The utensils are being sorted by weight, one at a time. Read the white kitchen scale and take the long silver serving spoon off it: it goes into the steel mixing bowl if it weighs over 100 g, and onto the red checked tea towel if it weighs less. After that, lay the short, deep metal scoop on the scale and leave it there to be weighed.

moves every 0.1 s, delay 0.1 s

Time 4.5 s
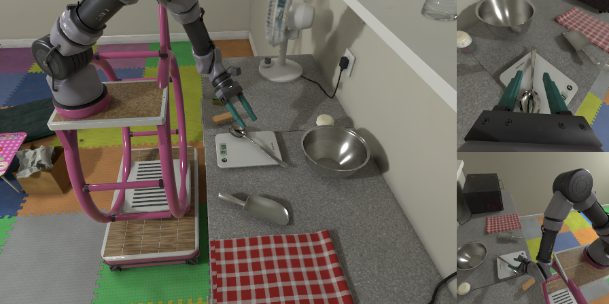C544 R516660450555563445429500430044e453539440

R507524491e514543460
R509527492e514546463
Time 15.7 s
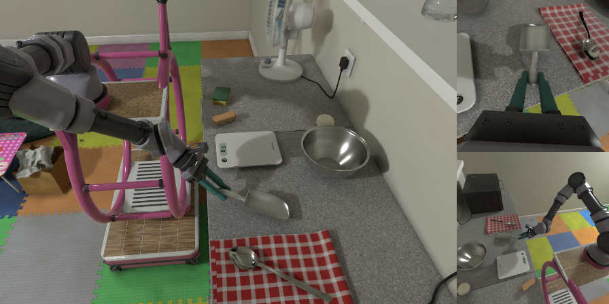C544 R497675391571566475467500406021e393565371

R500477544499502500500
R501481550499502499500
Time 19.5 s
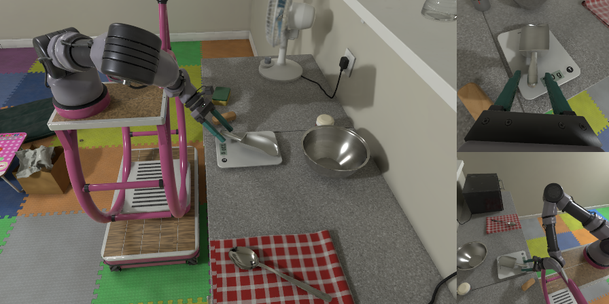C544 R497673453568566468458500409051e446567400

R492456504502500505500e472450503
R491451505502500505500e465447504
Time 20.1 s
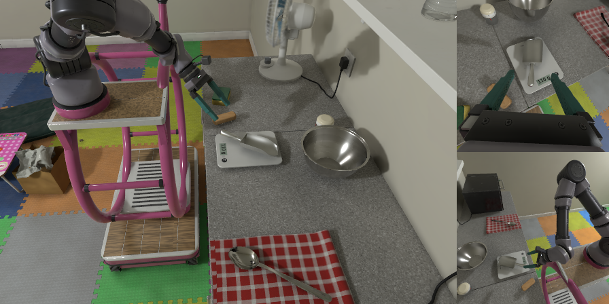C544 R493649455562573471458500409079e427540403

hold
hold
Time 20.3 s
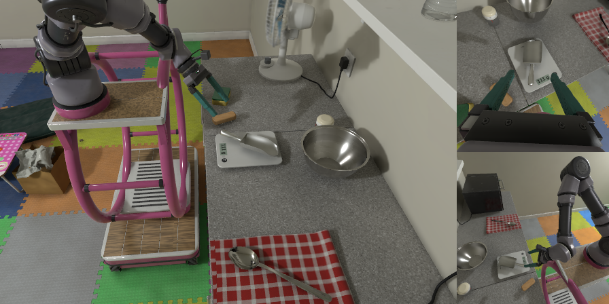C544 R492647455562573471458500409079e427539403

hold
hold
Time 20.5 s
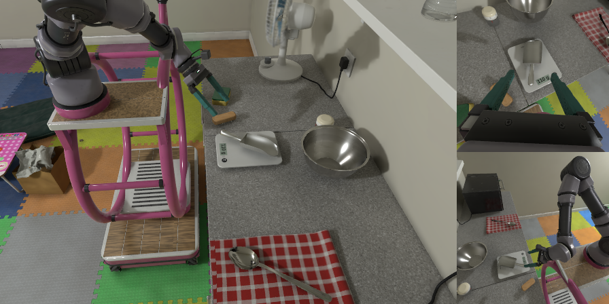C544 R492647455562573471458500409079e427539403

hold
hold
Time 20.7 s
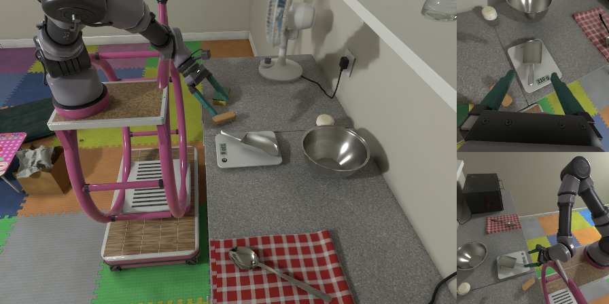C544 R492647455562573471458500409079e427539403

hold
hold
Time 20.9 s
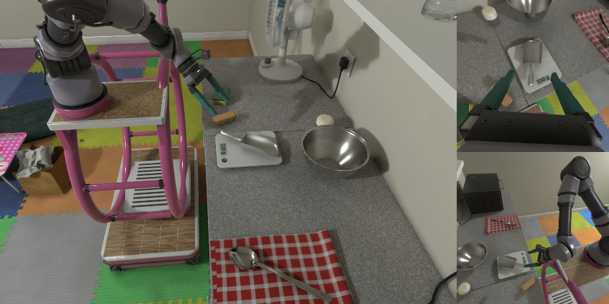C544 R492647455562573471458500409079e427539403

hold
hold
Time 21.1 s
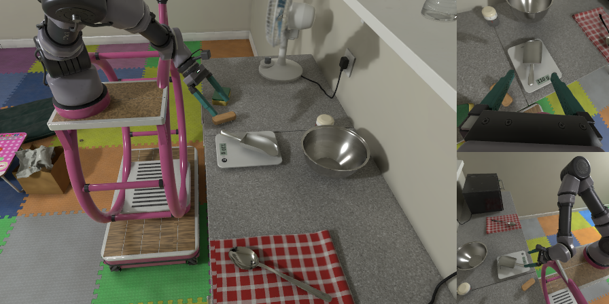C544 R492647455562573471458500409079e427539403

done
